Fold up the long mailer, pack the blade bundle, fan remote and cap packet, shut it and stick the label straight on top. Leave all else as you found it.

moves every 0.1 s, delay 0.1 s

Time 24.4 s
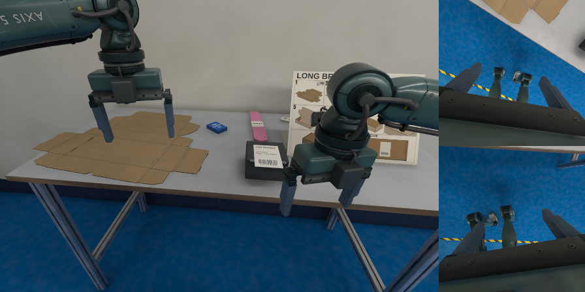C531 R549571320500600500599501516110e618526294 L465547344499600501599501516110e415504288 E491531

hold
E505510
E516533
E529559
E536574
E532565
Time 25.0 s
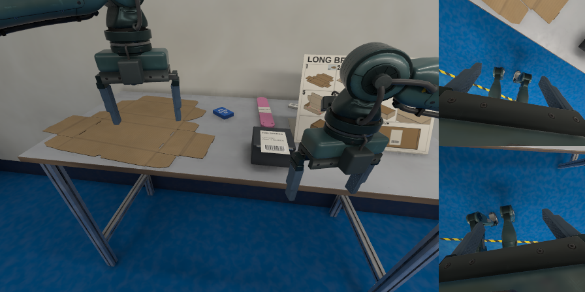C539 R555569318500600500600501509110e622524288 L473545348499600501600501509110e419502296 E495539

hold
hold
hold
hold
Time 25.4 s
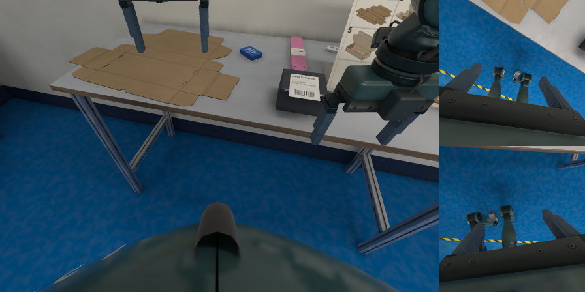C549 R562566316499600500600501501110e627521279 L483542353499600501600501500110e425499305 E500550

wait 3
R500499500 L500499500
R500494500e500494500 L500494500e500494500
R500486500e500486500 L500486500e500486500
R500479500e500479500 L500479500e500479500
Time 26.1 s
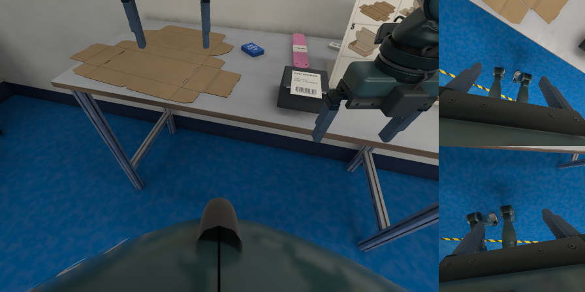C549 R562565316499600500600501500110e627520279 L483542353499600501600501500110e425497305 E500550

R500474500e500477500 L500474500e501476500
R500473500e500476500 L500473500e501476500
R500474500e500476500 L500474500e501476500
R500476500e500476500 L500476500e500477500
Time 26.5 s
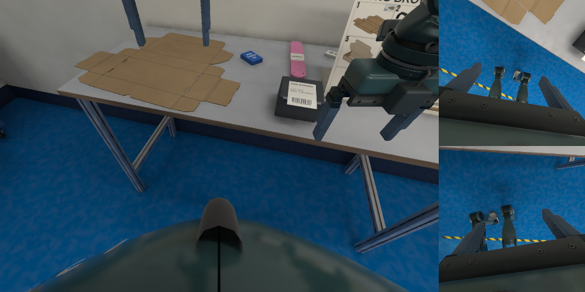C549 R562564316499600500600501500110e627519279 L483540353499600501600501500110e426497305 E500550

R500477500e500477500 L500477500e500477500
R500479500e500478500 L500479500e500478500
R500480500e500479500 L500480500e500478500
R500478500e500478500 L500478500e500478500
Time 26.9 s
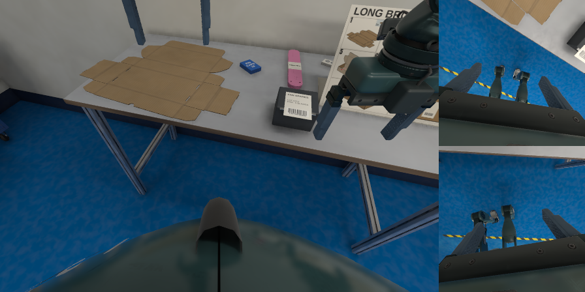C549 R562564316499600500600501500110e627519279 L483540353499600501600501500110e426497305 E500550

R500478500e500478500 L500478500e500478500
R500482500e500479500 L500482500e499480501
R500490501e500485500 L500490500e498485501
hold
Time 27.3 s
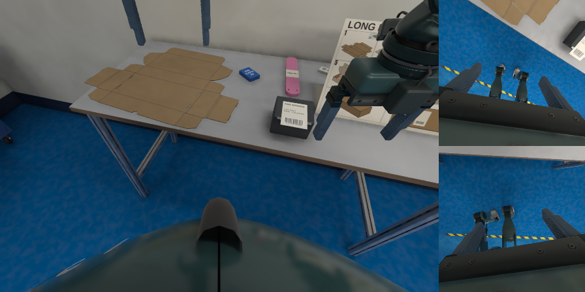C549 R562565316500600500600500500110e627520279 L483541353499600501600501500110e425498305 E500550

hold
hold
hold
hold
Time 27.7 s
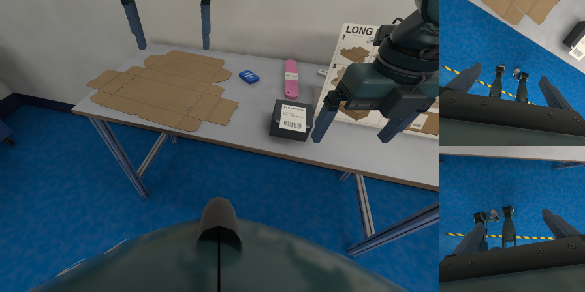C549 R562566316499600500600501500110e627521279 L483542353499600501600501500110e425499305 E500550

hold
B501502499
B503505498
B505508496
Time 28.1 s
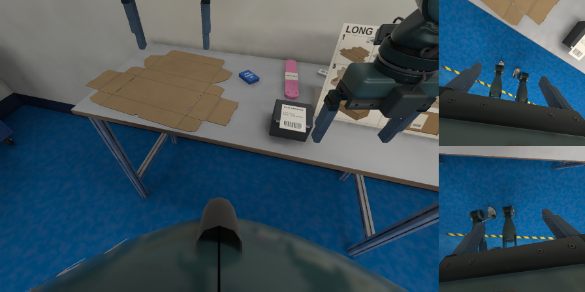C549 R562566316499600500600501500110e627521279 L483542353499600501600501500110e425499306 E500550

B507511495
B508514494
B509517493
B511519492
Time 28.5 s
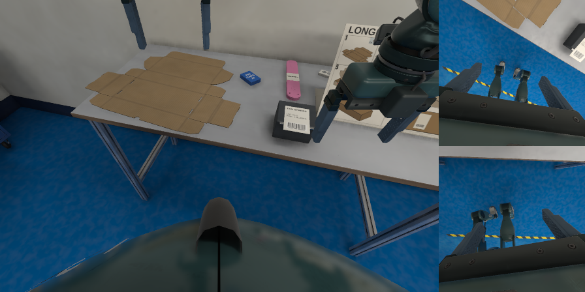C549 R562566316499600500600501500110e627521279 L483542353499600501600501500110e425499305 E500550

B513521491
R500500500 B514524489
B515526488
B516528487
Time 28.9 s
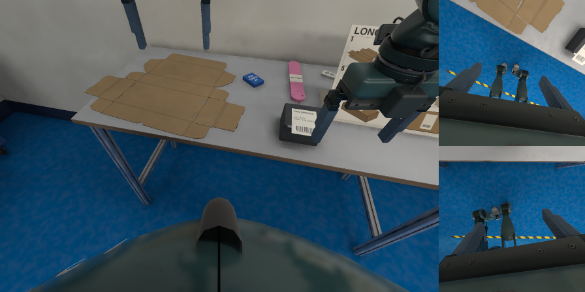C549 R562566316499600500600501500110e627521279 L483542353499600501600501500110e425499305 E500550

B518530487
B519532486
B520534485
B521536484
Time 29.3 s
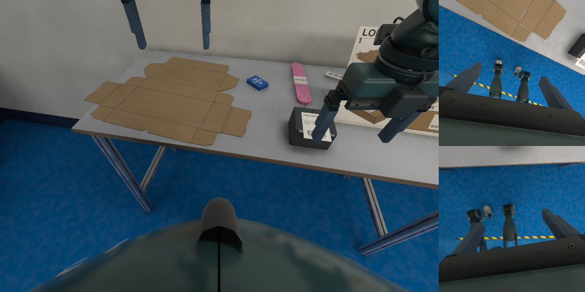C549 R562566316499600500600501500110e627521279 L483542353499600501600501500110e425499305 E500550

B522537483
B523538483
B524539483
B524540483
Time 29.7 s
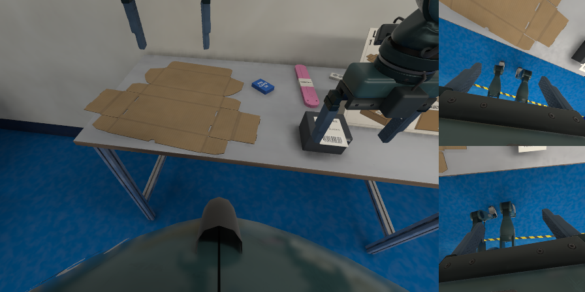C549 R562566316499600500600501500110e627521279 L483542353499600501600501500110e425499305 E500550

B524541482
B525541481
B525542481
B525542482
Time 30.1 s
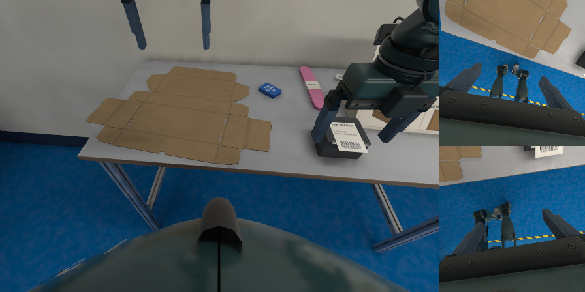C549 R562566316499600500600501500110e627521279 L483542353499600501600501500110e425499305 E500550

B524541482
B524540482
B524540482
B524540482
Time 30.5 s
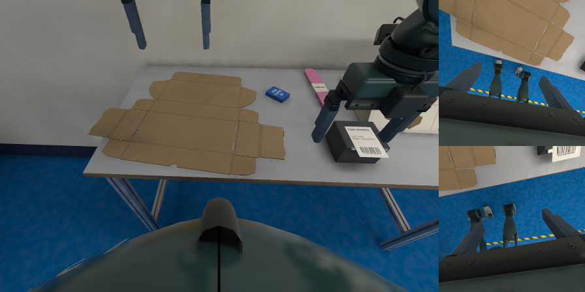C549 R562566316499600500600501500110e627521279 L483542353499600501600501500110e425499305 E500550

B523539482
B523538483
B522537484
B521535485
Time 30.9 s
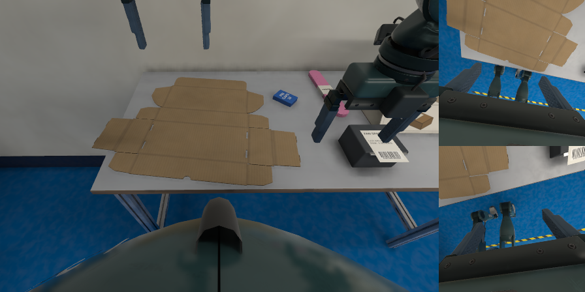C549 R562566316499600500600501500110e627521279 L483542353499600501600501500110e425499305 E500550

B519533485
B518531486
B518530487
B517528488
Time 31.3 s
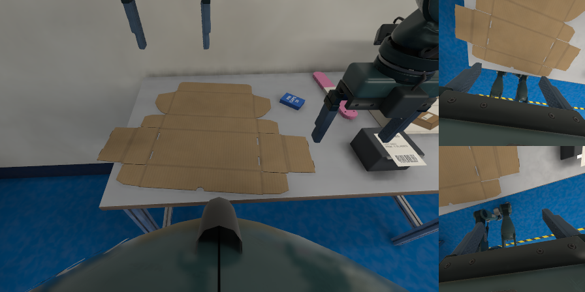C549 R562566316499600500600501500110e627521279 L483542353499600501600501500110e425499306 E500550

B515525489
B513523490
B512520491
B510518492
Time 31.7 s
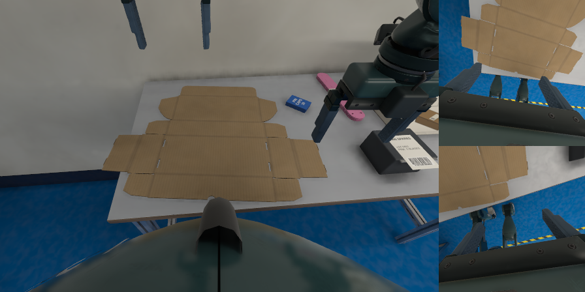C549 R562566316500600500600500500110e627521279 L483542353499600501600501500110e425499305 E500550

B509515493
B507513494
B506510496
B504507497
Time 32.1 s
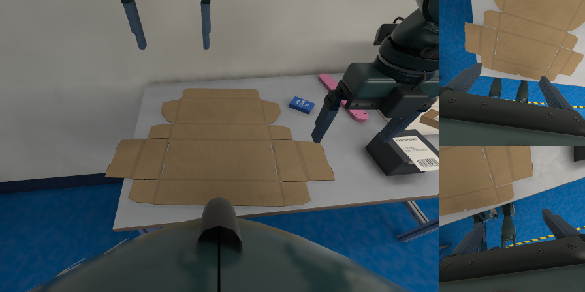C549 R562566316500600500600500500110e627521279 L483542353499600501600501500110e425499305 E500550

hold
hold
hold
R471499494490511514460 L525503497494488485460
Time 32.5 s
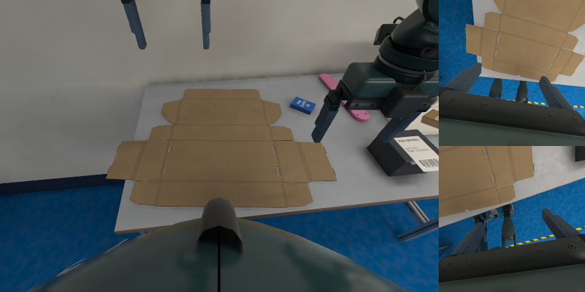C549 R562566316499600500600501500110e627521279 L483542353499600501600501500110e425499305 E500550

R443497489479523527460 L549506496487475470460
R431490492473531532460 L558501499482467464460
R435481497472533530460e493506512 L554492503480465465460
R440473504470534528460 L548483508478465467460
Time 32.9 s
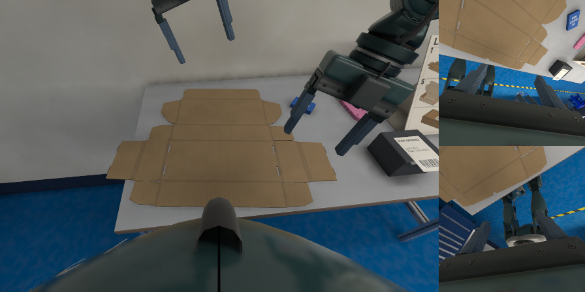C549 R538562313457587477585531458077e624524285 L504542352545589489583464543082e423508309 E500550

R445468512469534525460 L542478514476465468460e492518504
R451466522467534523460 L534474522474464470460
R457465530466535521460 L527472528472464471460
R465466539465535520460 L518472534471465472460
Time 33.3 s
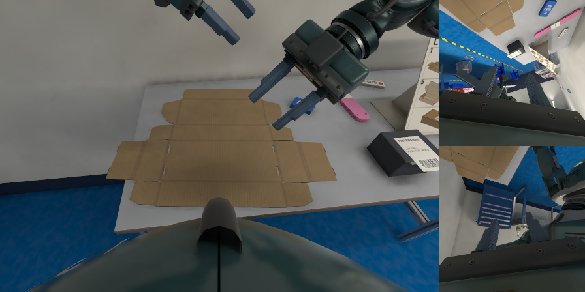C549 R517549321420555475542522412041e621527290 L519532360581558495532463587046e421515311 E500550

R471468546464535519460 L510473540470466473460
R479473553463534518500e493503508 L502476545469466474462
R486477558463534517500e494502507 L495480547468467474500
R494482563463534516500e494502507 L486485550468467474500
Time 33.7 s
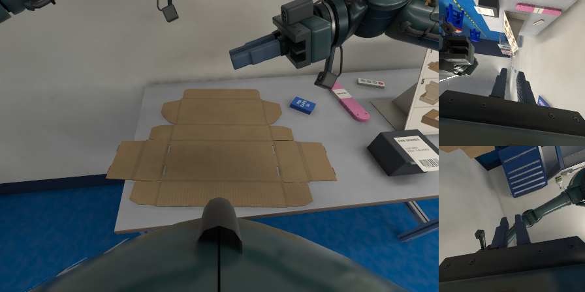C549 R508538342403525499495477403005e618529293 L521522377594527520479504598010e419519311 E500550

R500488566462534516500e493498507 L479490552467467474500
R508497567462533516500 L472498551467468475500
R514503567462533516500 L467504550467469475500
R521510565462534516500 L461510548467469474500
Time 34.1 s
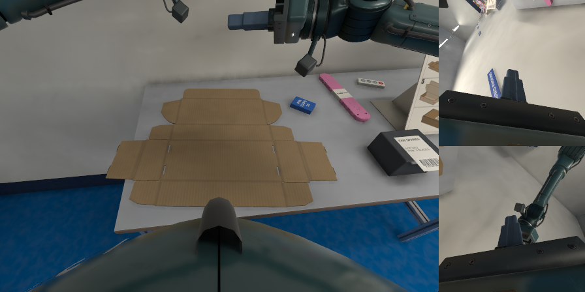C549 R511535369407512535468428438000e615527296 L510521398584512552451558565000e417519310 E500550

R526517563462534516500 L456517545467468474500
R532524558462534516500 L452525540467468474500
R536530553462534516500 L450530535467468475500
R540536546463535516500 L448538528467468475500
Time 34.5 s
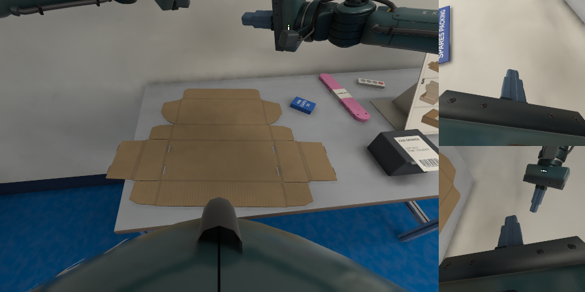C549 R524545392428520567473404500000e610520299 L491530415559517579463593508000e418511309 E500550

R541539538466534515500 L449540521469468476500
R534531525474527511500 L461534512477475482500
R523521514483518507500 L474522505486484489500
R516515507488513505500 L483517501489489493500
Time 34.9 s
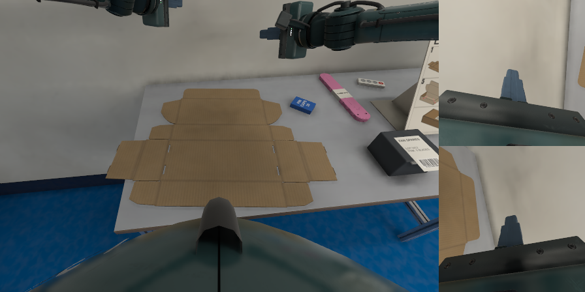C549 R537557403451537579498409541000e603510301 L475543421535532588494595469000e425503307 E500550

R513515505489511504500 L484517500490490493500e510492500
R514514506490511504500 L485515501491490493500e504498501
R514515506490511504500 L484517501491489493500e499503502
R514517504489512505500 L484518500490489493500e500503501
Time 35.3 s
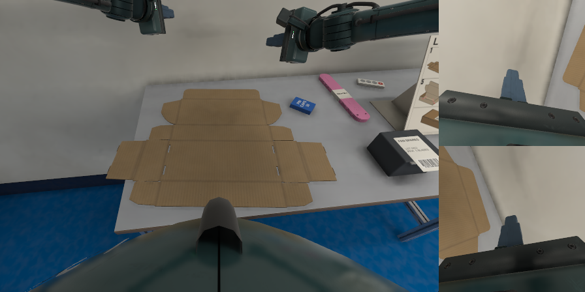C549 R543563405461546580512416553000e598506302 L468550422526540588509590456000e427502308 E500550

R515517502488513505500 L484519497489488492500e497504501
R516517501488514505500e487493503 L482521494488487491500e493506501
R516517501488514505500e495500503 L482522493488487491500e489510501
R517519500488514506500e498505503 L482522494488487492500e486514502
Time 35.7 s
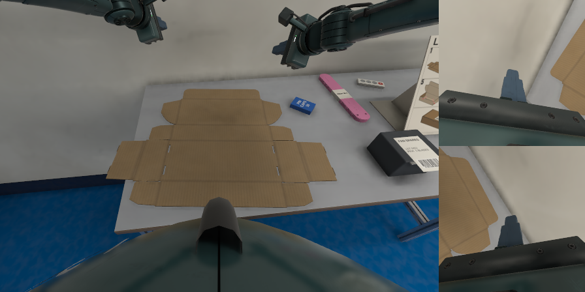C549 R549570406473556578529428562000e593503304 L461558420516552584528579446000e424504308 E500550

R517521498486517507500e501508504 L481524493487485491500e484518502
R523530492479525510500e511521504 L472537483481476486500e479526502
R530539485472533512500e518535505 L466550472474468482500e477533502
R530542475468538513500e518541505 L466554462470464481500
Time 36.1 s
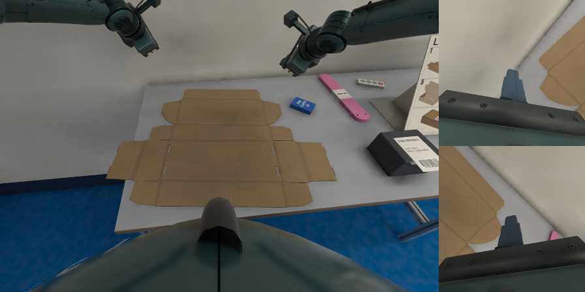C549 R559582403489574566560452564000e597511305 L450573413502571570560556442000e416515309 E500550

R526538469468540513500e512538505 L471551455469463481500
R521532462468540511500 L478546447468462483500
R515528457468540510500 L484541442467462485500
R506520453468539509500 L490534437466462487500
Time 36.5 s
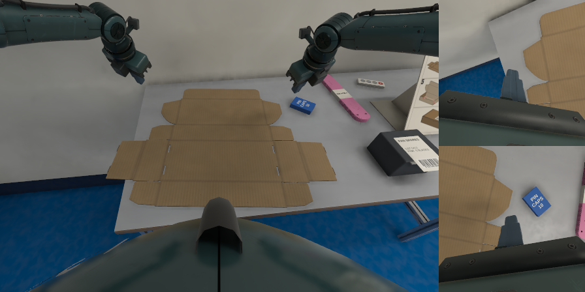C549 R568596388502596529594489531000e599522307 L440593392495595531594515469000e412521309 E500550

R500514454470536507500 L495526440468465489500
R498506471481522504500 L499514462479479493500
R499502489492508501500
L501500499499499500500
